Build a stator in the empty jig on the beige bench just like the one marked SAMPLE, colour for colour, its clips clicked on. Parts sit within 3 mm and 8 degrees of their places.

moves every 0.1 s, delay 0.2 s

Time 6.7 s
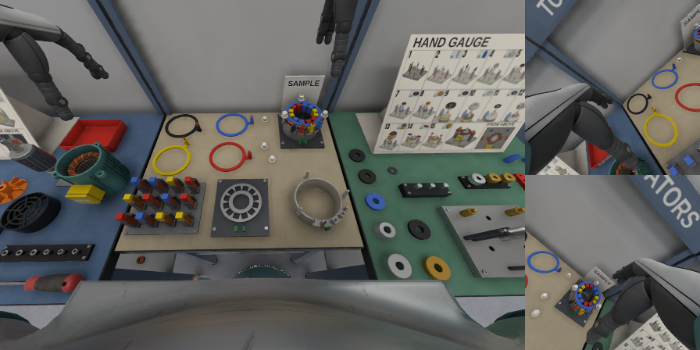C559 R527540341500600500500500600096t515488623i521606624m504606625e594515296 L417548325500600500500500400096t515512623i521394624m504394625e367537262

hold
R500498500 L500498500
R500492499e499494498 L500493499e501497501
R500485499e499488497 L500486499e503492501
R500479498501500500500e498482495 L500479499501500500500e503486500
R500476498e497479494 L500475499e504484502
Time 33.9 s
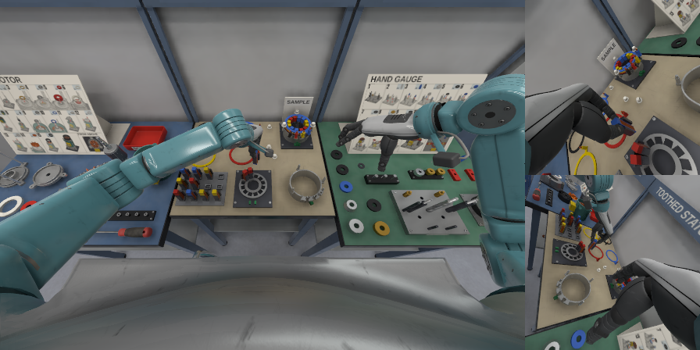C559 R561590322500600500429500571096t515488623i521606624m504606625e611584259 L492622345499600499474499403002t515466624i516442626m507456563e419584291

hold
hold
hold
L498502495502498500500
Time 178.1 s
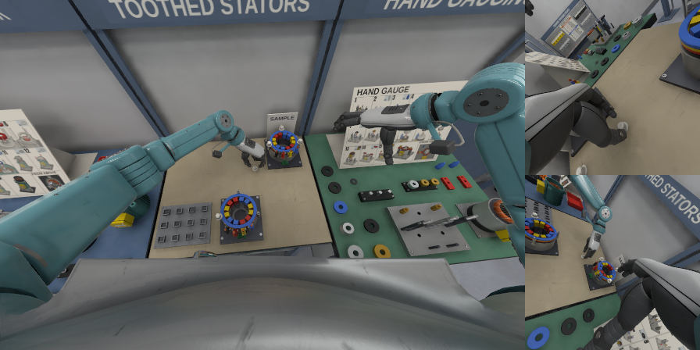C559 R561589327500600500429500570096t515470612i521623613m504624614e616576262 L490647351500600500400500509015t516474624i516432625m506456574e431577299

hold
L500501500
hold
hold
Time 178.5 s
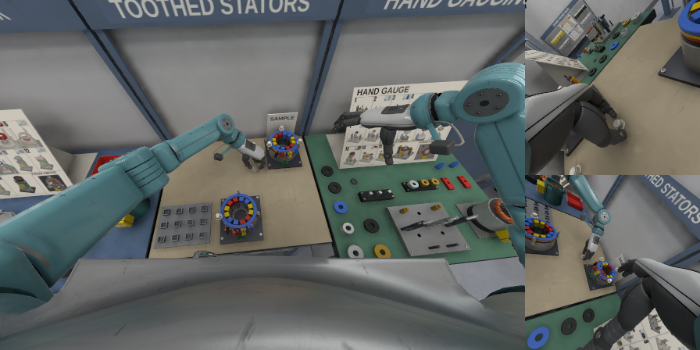C559 R561589327500600500429500570096t515470612i521623613m504624614e616576262 L490649351500600500400500509015t516474624i516432625m506456574e433578299

Lt500495500i500504500
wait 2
Lt500496500i500504500
Lt500496500i500504500
Lt500496500i500504500
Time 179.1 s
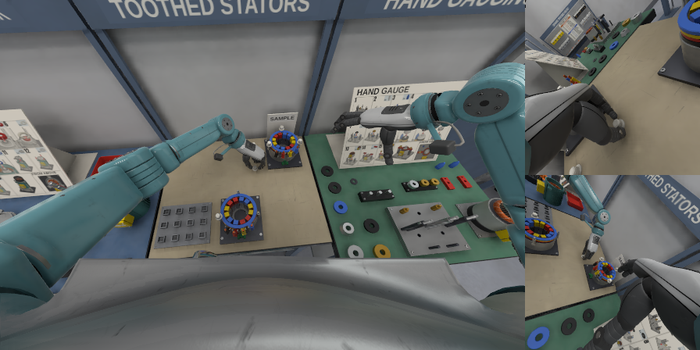C559 R561589327500600500429500570096t515470612i521623613m504624614e616576262 L490649351500600500400500509009t516470624i516435625m506456574e433578299

Lt499496500i500504500
Lt499496500i500504500
Lt500498499i500502499
Lt501494498i501506498m500500498
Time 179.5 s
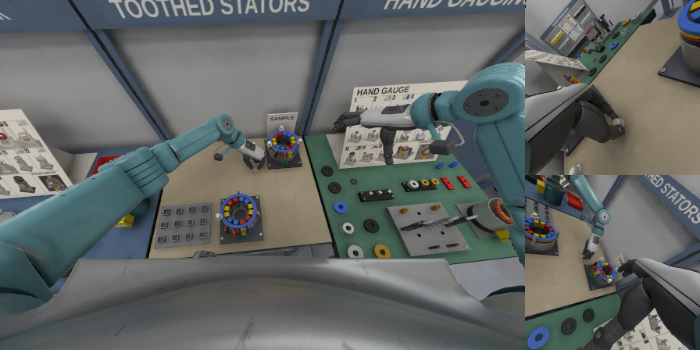C559 R561589327500600500429500570096t515470612i521623613m504624614e616576262 L490649351500600500400500509004t515466625i516439626m506456574e433578299

Lt501493497i501507497m500500497
Lt501492498i501507498
L500497500m500500497
L500492500m500500497
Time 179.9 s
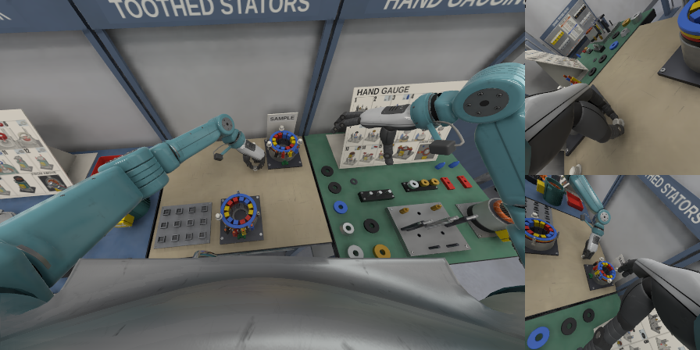C559 R561589327500600500429500570096t515470612i521623613m504624614e616576262 L490649351500600500400500509002t516465624i516440625m506456572e433578299

L500477497m500500497e481492502
L501457491e467486503
L502449478m500500497
L503458459
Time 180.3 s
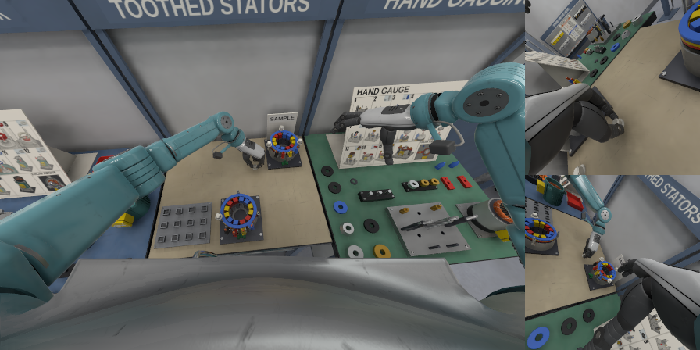C559 R561589327500600500429500570096t515470612i521623613m504624614e616576261 L490642350500600500400500509002t516465624i516440625m506456569e425575299

L504472445
L505485438m500500497
L506492435
L506496434
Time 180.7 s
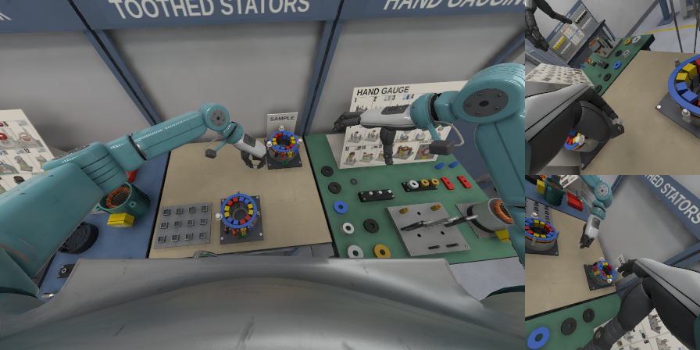C559 R561589327500600500429500570096t515470612i521623613m504624614e616576262 L491626332500600501400500508002t516465624i516440625m506456567e408573295

L506499437m500499498
L505503442e490509487
L504504458e494507491
L502502480
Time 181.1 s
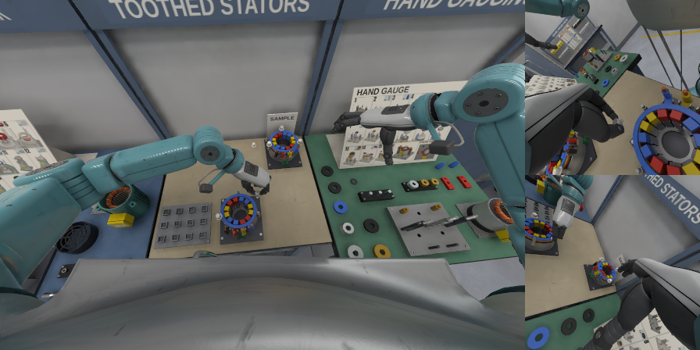C559 R561589327500600500429500570096t515470612i521623613m504624614e616576262 L494625305500600501400500508002t516465624i516440625m506455564e401577288

hold
hold
hold
L499501501499500499500
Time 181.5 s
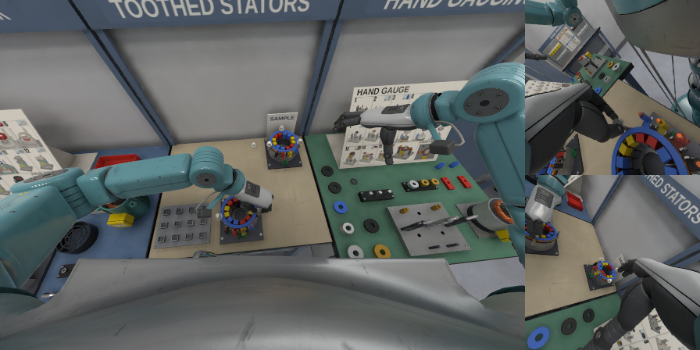C559 R561589327500600500429500570096t515470612i521623613m504624614e616576262 L494626297500600500400500508003t516465624i516440625m506455563e400578287

L498503501
L498504501499500499500
L499504500
L499506500
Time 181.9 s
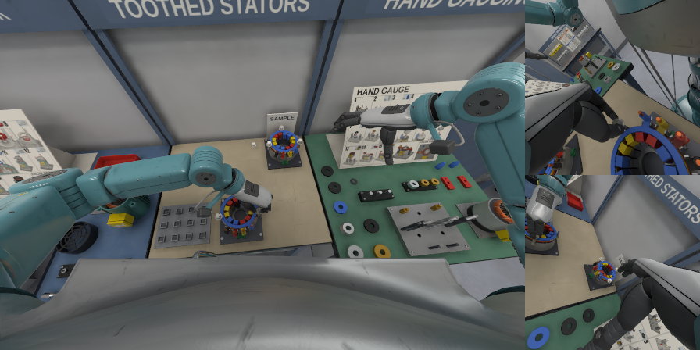C559 R561589327500600500429500570096t515470612i521623613m504624614e616576262 L494626297501600499400501508003t516465624i516440625m506455563e400578286

L500508500
L500506500
hold
hold
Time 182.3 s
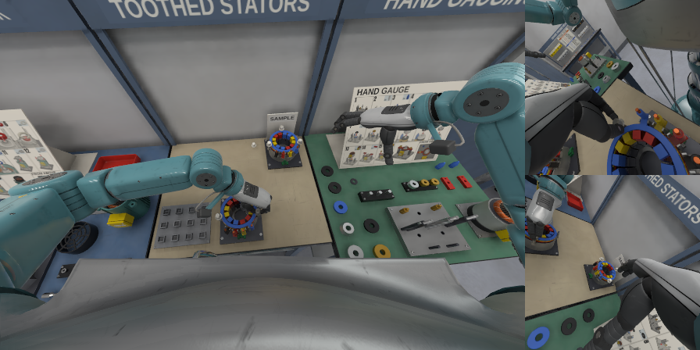C559 R561589327500600500429500570096t515470612i521623613m504624614e616576262 L494629297501600499400501509003t516465624i516440625m506455563e400579286

hold
L500504500t501489496i502511496
L500509500t501487496i502513496
L500511500500500499500t501486495i502514495
L499513499i502513496
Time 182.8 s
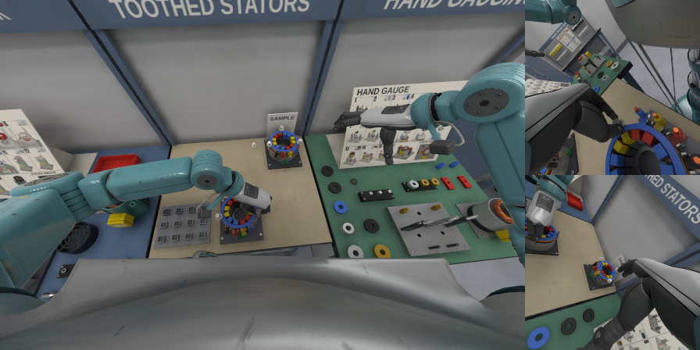C559 R561589327500600500429500570096t515470612i521623613m504624614e616576262 L494630298502600499400502508002t516465624i516440625m506455563e400579285

L498513499
L499512500
L499508500
L498503499
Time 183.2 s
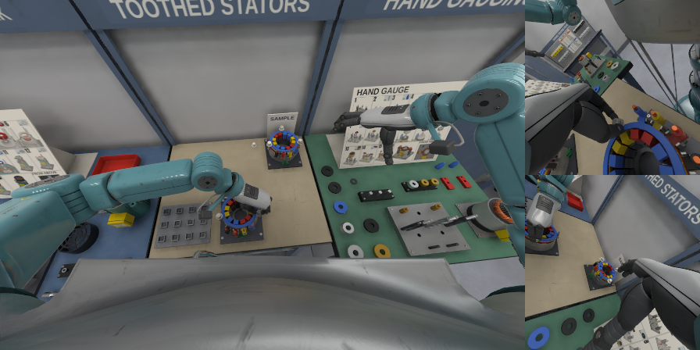C559 R561589327500600500429500570096t515470612i521623613m504624614e616576262 L494631298503600499400503509001t516464624i516440625m506455563e400580285

L498498499
L499494499
L500494500
hold
